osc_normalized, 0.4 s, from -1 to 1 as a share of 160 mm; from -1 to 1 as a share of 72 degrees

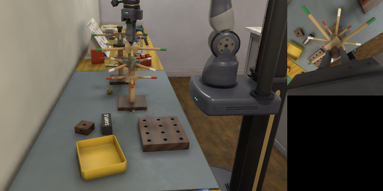R 435 -69 1113, 0 0 -100, -35 -94 0, 29. Base. Camera 462 1009 1323, -7 -91 -40, -100 7 1

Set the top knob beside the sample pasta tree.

[0.019, -0.016, 0.126, 0.004, -0.003, -0.013, 0.99, 0.000, 0.000, 0.000]
